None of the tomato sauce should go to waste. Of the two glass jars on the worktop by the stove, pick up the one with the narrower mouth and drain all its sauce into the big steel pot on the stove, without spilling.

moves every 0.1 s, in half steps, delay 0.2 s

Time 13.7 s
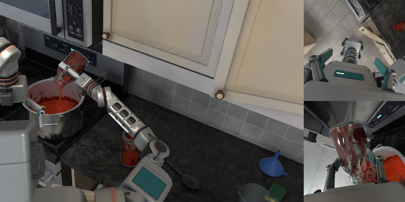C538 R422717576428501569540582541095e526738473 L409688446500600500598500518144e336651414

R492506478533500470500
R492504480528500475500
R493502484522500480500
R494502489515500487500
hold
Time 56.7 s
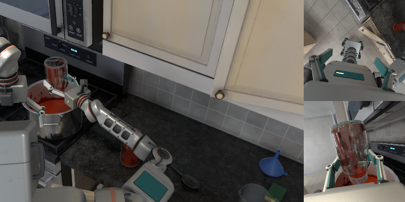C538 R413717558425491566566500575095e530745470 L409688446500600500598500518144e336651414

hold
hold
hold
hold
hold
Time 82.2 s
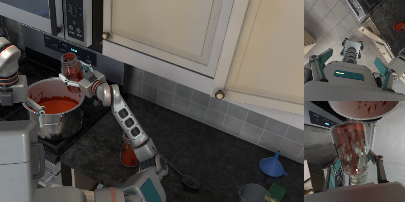C538 R431697550430508571433525430095e526751470 L409688446500600500598500518144e336651414

R561620604
R537570559
R484462468
R443382399
R442376394
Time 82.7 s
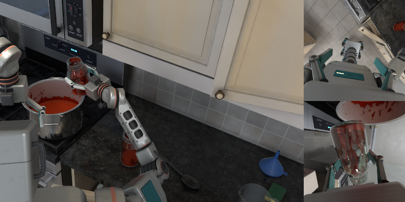C538 R437709561429508570434525429095e528757467 L409688447500600500598500518144e336651414

R464424434
R502502500
R530558551e505540485
R547590581
R550598586
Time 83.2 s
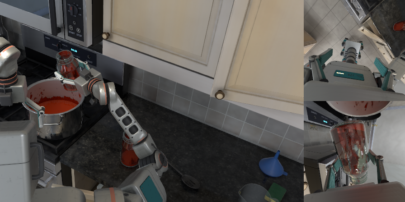C538 R430694547430508571433525430095e526749470 L408688446500600500598500518144e336651414

R538574565
R523544537500502500500
hold
hold
hold
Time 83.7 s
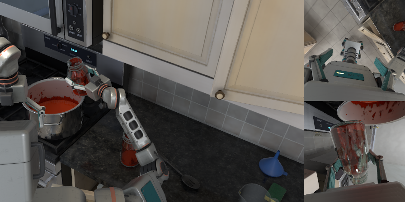C538 R437710561429508570433525430095e528758467 L409688446500600500598500518144e336651414

hold
R500498502503500496500
R495498505507498493500
R490496510513498488500
R487498516520496482500
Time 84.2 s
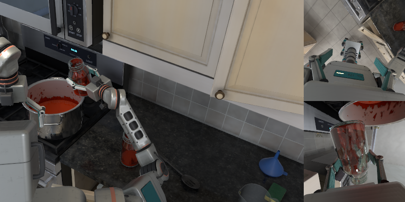C538 R438710562430508571433525430095e528758466 L409688446500600500598500518144e336651414

R483498521528496475500
R481498525535496470500
R480498529537496467500
R480498529538496465500
R482498529538496465500
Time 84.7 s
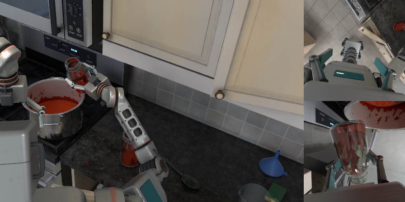C538 R435710565429507570439543434095e527755468 L409688446500600500598500518144e336651414

R482500529538494465500
R482500527540494465500
R484500527540496465500
R485502525540496465500
R485502523540498465500
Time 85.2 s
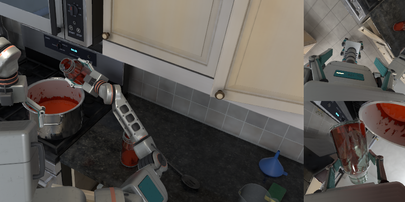C538 R431711571428506569455572447095e526750470 L409688446500600500598500518144e336651414

R485502522540498463500
R486504520540498463500
R486504518540498465500
R489506516540498465500
R489504512540498465500
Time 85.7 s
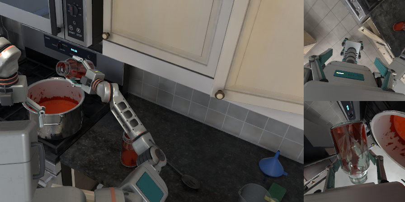C538 R428711576428504569476592469095e524746472 L409688446500600500598500518144e336651414

R490506510540498465500
R488506508538498465500
R489506506538498465500
R489506502535498466500
R492506500533498470500
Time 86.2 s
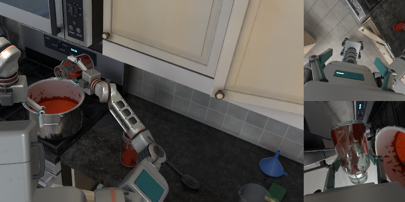C538 R426713578428503569499600494095e523743473 L409688446500600500598500518144e336651414

R494506499525500478500
R496502499519500486500
hold
R498498498505500495500
hold
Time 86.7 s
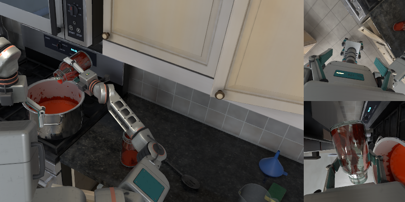C538 R424715579428502569517598514095e524741473 L409688446500600500598500518144e336651414

hold
hold
R498498500502500498500
R498498500504500499500
R498498498507500495500
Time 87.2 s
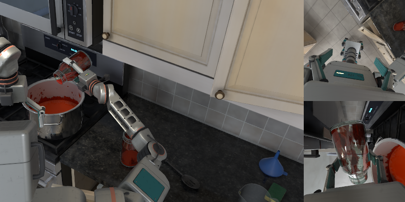C538 R424715579428502569519597516095e524741473 L409688446500600500598500518144e336651414

R498500498507500493500
R498500498510500492500
R498500498512498490500
R496502497513498488500
R496502497513500488500
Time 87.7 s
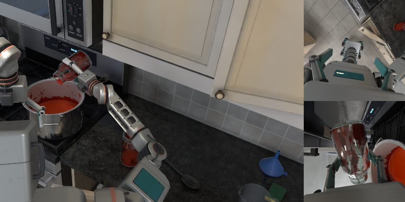C538 R423715579428502569522596520095e524741473 L409688446500600500598500518144e336651414

R497502495513500488500
R497502495515500489500
R497502495515500487500
R497502495515500487500
R497502495515500487500
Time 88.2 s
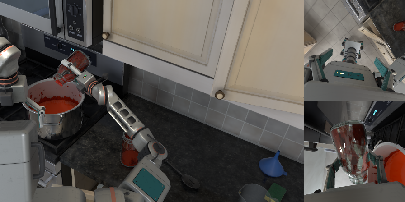C538 R423716578428502569529592528095e524740473 L409688446500600500598500518144e336651414

R497500493515500489500
R495500493515500489500
R495500493515500489500
R495502493515498489500
R496502491515498489500
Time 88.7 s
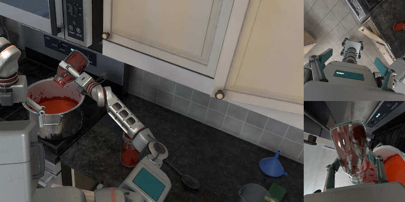C538 R422716577428501569536586537095e525740473 L409688446500600500598500518144e336651414

R496500491515498489500
R494500489515500489500
R494500491515500489500
R494500489515500489500
R494500489515500489500
